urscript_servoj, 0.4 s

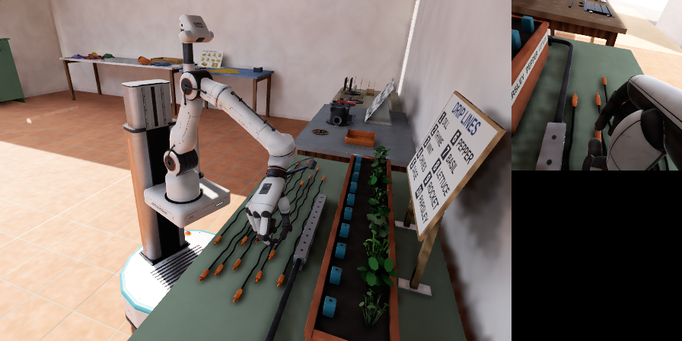R joints -5 14 102 -66 66 109, 684 -89 842, 36 1 -93, 1 -100 0, 5, tips 24 48 155, 25 86 157, 9 62 105, -14 57 94, -30 56 85. Torso joints 306. Base. Camera 1108 -687 1420, -60 68 -43, 74 67 3
servoj([-0.0822, 0.2515, 1.7874, -1.1534, 1.1468, 1.8976])
rq_move(246)
set_thumb([0.024, 0.048, 0.155])
set_index([0.025, 0.086, 0.157])
set_middle([0.009, 0.062, 0.105])
set_ring([-0.014, 0.057, 0.094])
set_little([-0.030, 0.056, 0.085])
set_torso([0.306])
set_base([0.000, 0.000, 0.0000])

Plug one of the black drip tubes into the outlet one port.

servoj([-0.1516, 0.3779, 1.6454, -1.2445, 1.4862, 2.1052])
rq_move(245)
set_index([0.025, 0.086, 0.156])
set_ring([-0.014, 0.057, 0.093])
set_little([-0.030, 0.055, 0.085])
